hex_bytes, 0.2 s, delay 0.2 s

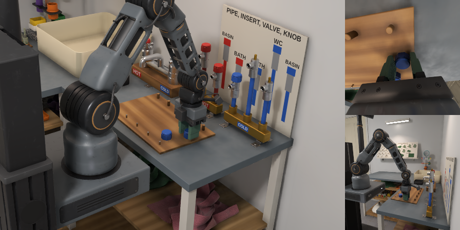R 95 878 1491, 0 100 1, 62 1 -79, 35. Base. Camera 1667, 2 48 88, 100 -5 0

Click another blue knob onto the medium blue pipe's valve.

8128087CC800800800C6D800800800
